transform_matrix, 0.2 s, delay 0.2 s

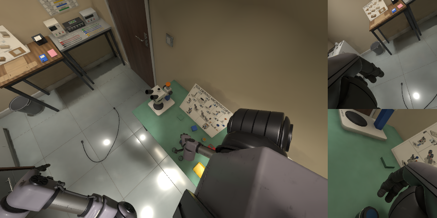R 140 -254 87, 0 0 -100, 49 -87 0, 50, tips 15 15 124, 23 79 125, 5 80 125, -14 80 122, -35 80 109. L 565 262 486, 0 0 -100, -100 0 0, 96, tips 15 12 123, 26 -105 124, 5 -106 125, -16 -106 122, -40 -102 103. Base. Head -57 66. Camera 192 -51 1057, 22 -35 -91, -84 -54 0
right matrix: 0.874 0.486 0.001 0.140 0.486 -0.874 -0.001 -0.254 0.000 0.001 -1.000 0.087; gripper: 0.050; thumb: 0.015 0.015 0.124; index: 0.023 0.079 0.125; middle: 0.005 0.080 0.125; ring: -0.014 0.080 0.122; little: -0.035 0.080 0.109
left matrix: 0.000 -1.000 0.001 0.565 -1.000 0.000 0.000 0.262 0.000 -0.001 -1.000 0.486; gripper: 0.096; thumb: 0.015 0.012 0.123; index: 0.026 -0.105 0.124; middle: 0.005 -0.106 0.125; ring: -0.016 -0.106 0.122; little: -0.040 -0.102 0.103
base: 0.000 0.000 0.000
head: -1.003 1.145

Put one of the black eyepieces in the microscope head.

right matrix: 0.874 0.485 0.001 0.141 0.485 -0.874 -0.001 -0.254 0.000 0.001 -1.000 0.058; thumb: 0.015 0.014 0.124; index: 0.023 0.079 0.126
left matrix: 0.000 -1.000 0.001 0.566 -1.000 0.000 0.000 0.262 0.000 -0.001 -1.000 0.486
